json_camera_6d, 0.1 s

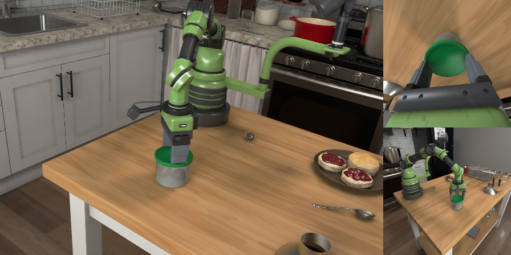R -41 53 939, -9 90 43, -29 -44 85, 74. Camera 547, 9 -90 -44
{"arm": {"position": [-0.041, 0.053, 0.939], "rotation": [-0.952, 0.054, -0.300, -0.293, -0.439, 0.850], "gripper": 0.074}}

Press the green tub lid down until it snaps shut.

{"arm": {"position": [-0.042, 0.060, 0.943], "rotation": [-0.953, 0.056, -0.299, -0.292, -0.440, 0.849], "gripper": 0.074}}
